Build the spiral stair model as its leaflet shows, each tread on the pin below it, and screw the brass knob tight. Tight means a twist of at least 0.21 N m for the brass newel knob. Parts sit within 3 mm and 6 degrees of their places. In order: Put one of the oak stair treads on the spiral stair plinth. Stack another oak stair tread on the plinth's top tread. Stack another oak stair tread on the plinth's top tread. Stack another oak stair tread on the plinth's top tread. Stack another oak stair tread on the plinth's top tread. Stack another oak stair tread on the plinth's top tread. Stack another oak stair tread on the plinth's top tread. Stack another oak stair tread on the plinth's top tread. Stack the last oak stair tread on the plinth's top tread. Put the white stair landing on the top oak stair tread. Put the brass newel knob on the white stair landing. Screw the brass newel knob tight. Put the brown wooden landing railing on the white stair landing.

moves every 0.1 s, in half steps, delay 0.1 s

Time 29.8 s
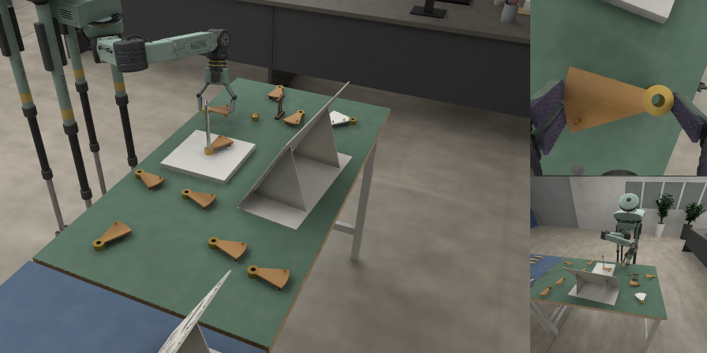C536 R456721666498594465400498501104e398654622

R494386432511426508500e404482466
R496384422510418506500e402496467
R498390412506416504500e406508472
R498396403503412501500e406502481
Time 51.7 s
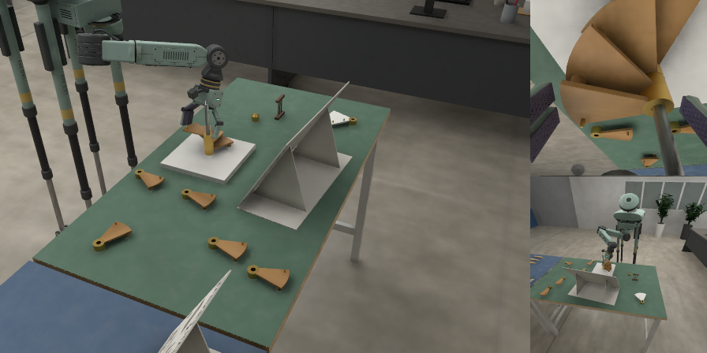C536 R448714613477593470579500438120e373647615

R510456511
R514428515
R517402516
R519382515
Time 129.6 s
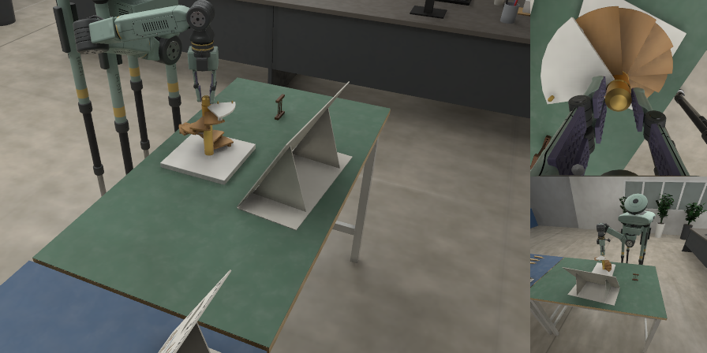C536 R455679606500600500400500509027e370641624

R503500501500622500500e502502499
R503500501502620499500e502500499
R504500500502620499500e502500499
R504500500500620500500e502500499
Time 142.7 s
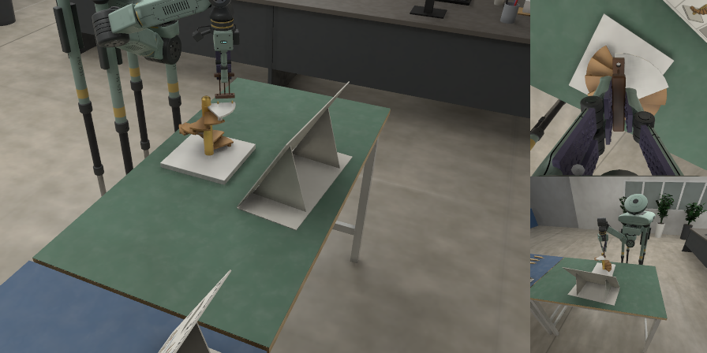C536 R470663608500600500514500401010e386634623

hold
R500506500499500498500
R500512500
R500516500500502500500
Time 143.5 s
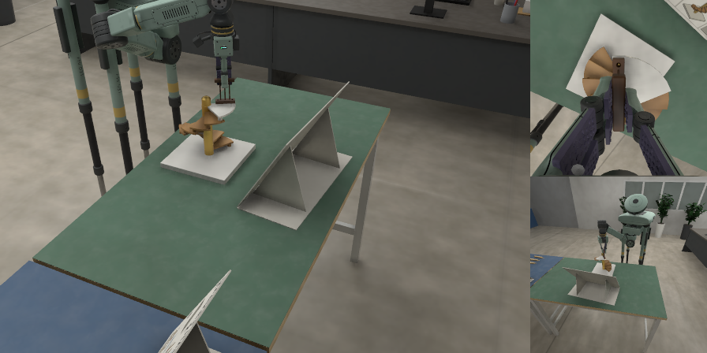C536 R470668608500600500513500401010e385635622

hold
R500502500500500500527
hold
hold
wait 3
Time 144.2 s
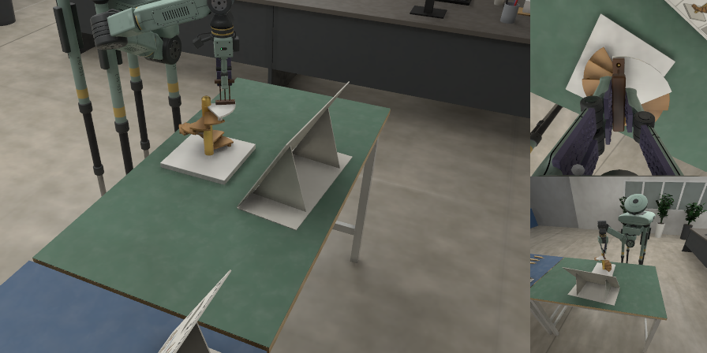C536 R470668608500600500513500401011e385636622

hold
hold
hold
hold
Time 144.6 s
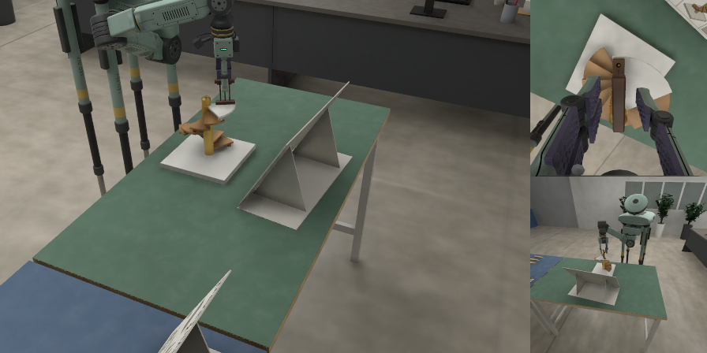C536 R470668608500600500513500401038e385636622

R500498500
R502486499
R509470499
R533454503e543482501
R564444504500500500522
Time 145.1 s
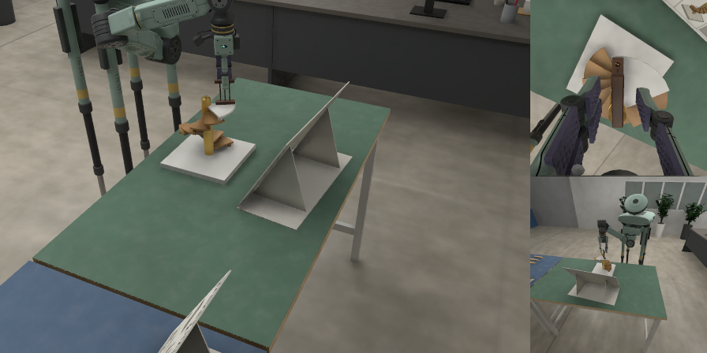C536 R470665608500600500513500401038e386634622

R600452504
R619470504
R620488501
R605498497
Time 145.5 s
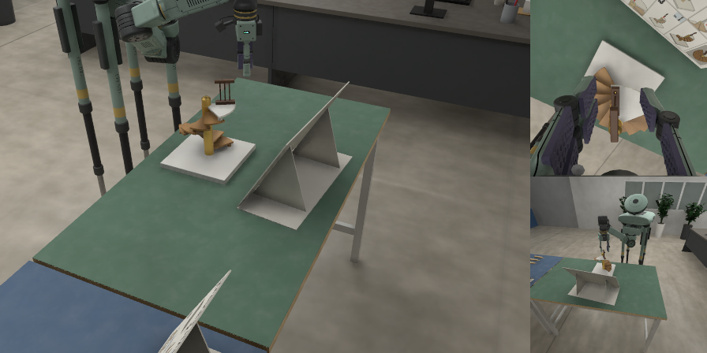C536 R489655609500600500513500401050e407629623

R578504495
R546506494
R520506494
hold
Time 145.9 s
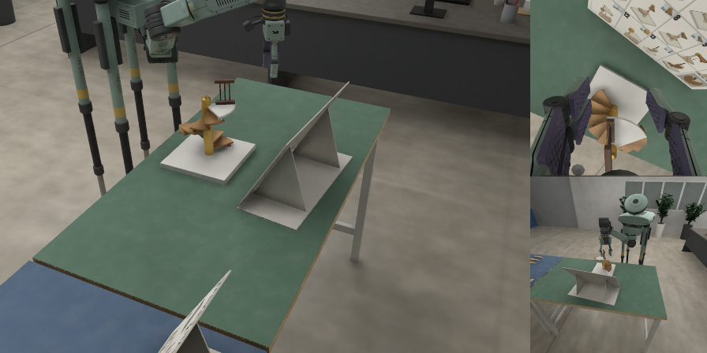C536 R506655608500600500513500401060e425629625

hold
hold
hold
hold
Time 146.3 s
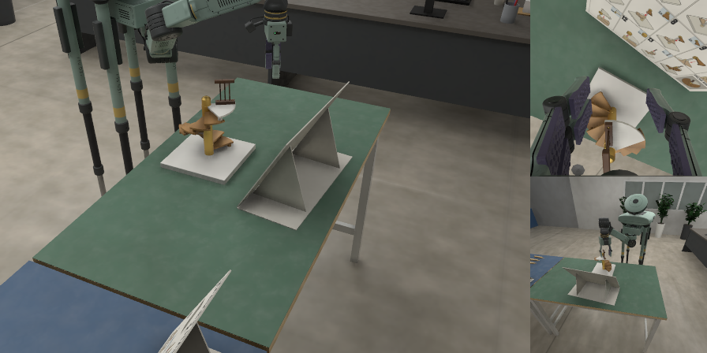C536 R507656608500600500513500401060e425629625

hold
hold
hold
hold
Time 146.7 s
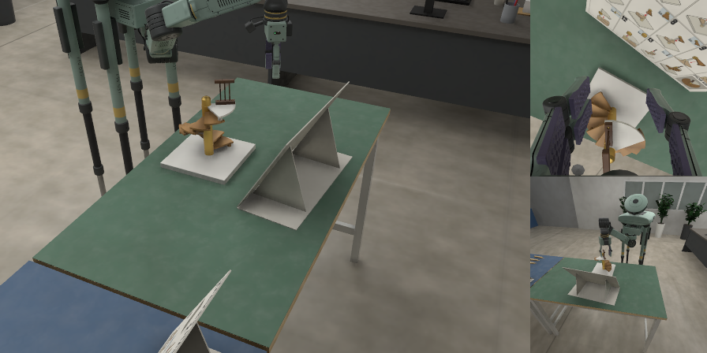C536 R507656608500600500513500401060e425629625

hold
hold
hold
hold
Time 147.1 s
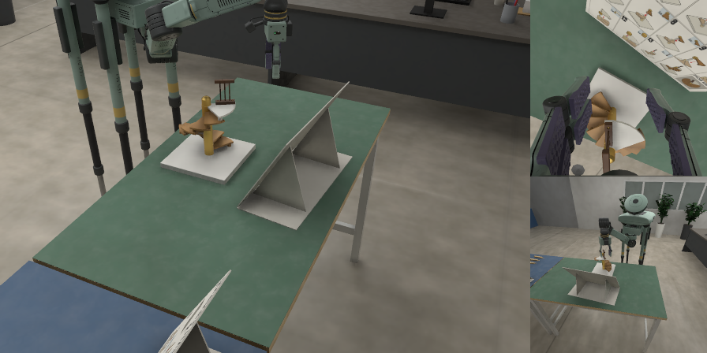C536 R507656608500600500513500401060e425629625

done
